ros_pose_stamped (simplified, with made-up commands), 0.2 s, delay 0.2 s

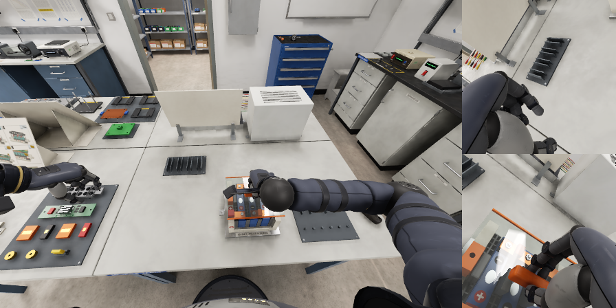R 412 -98 163, 4 1 -100, 100 -4 4, 11, tips 14 33 124, 24 58 126, 6 59 125, -10 43 56, -22 41 51. L 389 400 243, 0 0 -100, -82 57 0, 19, tips 15 -23 125, 16 -70 125, 6 -43 74, -10 -40 66, -21 -39 59. Base. Camera 129 -4 674, 67 -4 -74, -5 -100 0
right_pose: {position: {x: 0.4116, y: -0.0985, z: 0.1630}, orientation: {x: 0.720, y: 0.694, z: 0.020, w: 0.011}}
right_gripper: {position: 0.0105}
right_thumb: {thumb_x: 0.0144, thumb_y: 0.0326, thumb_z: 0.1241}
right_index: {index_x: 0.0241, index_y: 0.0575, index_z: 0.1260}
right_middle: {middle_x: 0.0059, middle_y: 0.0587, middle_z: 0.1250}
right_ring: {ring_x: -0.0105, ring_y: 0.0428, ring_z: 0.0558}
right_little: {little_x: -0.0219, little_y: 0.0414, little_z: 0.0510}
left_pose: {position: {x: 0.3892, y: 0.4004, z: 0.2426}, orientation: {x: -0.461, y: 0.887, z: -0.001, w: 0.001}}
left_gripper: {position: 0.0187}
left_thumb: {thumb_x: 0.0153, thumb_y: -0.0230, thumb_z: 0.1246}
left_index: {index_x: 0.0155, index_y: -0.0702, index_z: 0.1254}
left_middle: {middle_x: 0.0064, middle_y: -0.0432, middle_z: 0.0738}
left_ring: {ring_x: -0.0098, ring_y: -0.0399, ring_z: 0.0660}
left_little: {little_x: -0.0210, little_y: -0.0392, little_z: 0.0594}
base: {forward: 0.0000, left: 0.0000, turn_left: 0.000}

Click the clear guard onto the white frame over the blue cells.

right_pose: {position: {x: 0.4116, y: -0.0992, z: 0.1523}, orientation: {x: 0.719, y: 0.694, z: 0.021, w: 0.011}}
right_gripper: {position: 0.0000}
right_thumb: {thumb_x: 0.0182, thumb_y: 0.0535, thumb_z: 0.1164}
right_index: {index_x: 0.0217, index_y: 0.0455, index_z: 0.1215}
right_middle: {middle_x: 0.0053, middle_y: 0.0506, middle_z: 0.1207}
right_ring: {ring_x: -0.0107, ring_y: 0.0432, ring_z: 0.0556}
right_little: {little_x: -0.0215, little_y: 0.0414, little_z: 0.0509}
left_pose: {position: {x: 0.3893, y: 0.4003, z: 0.2426}, orientation: {x: -0.461, y: 0.887, z: -0.001, w: 0.001}}
left_gripper: {position: 0.0186}
left_thumb: {thumb_x: 0.0157, thumb_y: -0.0233, thumb_z: 0.1246}
left_index: {index_x: 0.0154, index_y: -0.0699, index_z: 0.1254}
left_middle: {middle_x: 0.0064, middle_y: -0.0437, middle_z: 0.0739}
left_ring: {ring_x: -0.0099, ring_y: -0.0398, ring_z: 0.0660}
left_little: {little_x: -0.0207, little_y: -0.0392, little_z: 0.0594}
base: {forward: 0.0001, left: 0.0000, turn_left: 0.000}
